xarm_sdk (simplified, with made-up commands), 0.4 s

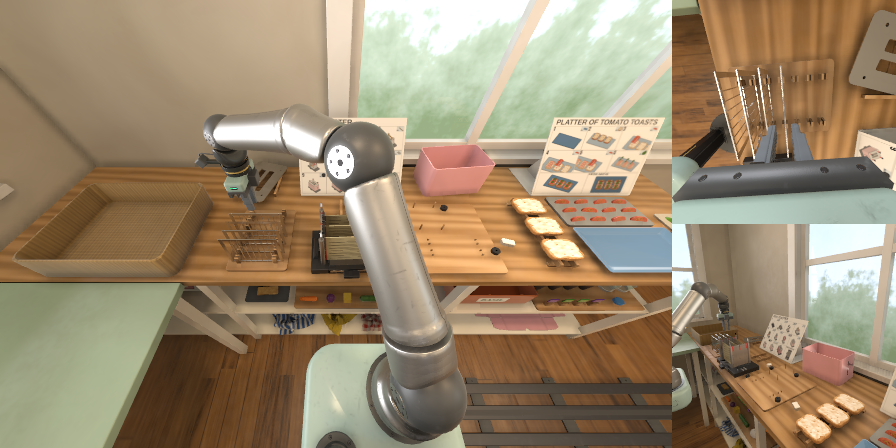R 493 403 1000, 0 0 -100, 100 0 0, 20. Base. Camera 9 150 1481, 64 0 -77, 0 -100 0
arm.set_servo_cartesian([493.2, 403.4, 999.9, 180.0, 0.1, 90.3])
arm.set_gripper_position(156)
base.move(0.0, 0.0, 0.0)

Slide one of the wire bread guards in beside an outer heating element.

arm.set_servo_cartesian([494.5, 404.7, 987.6, 180.0, 0.1, 90.3])
base.move(0.0, -0.2, 0.0)
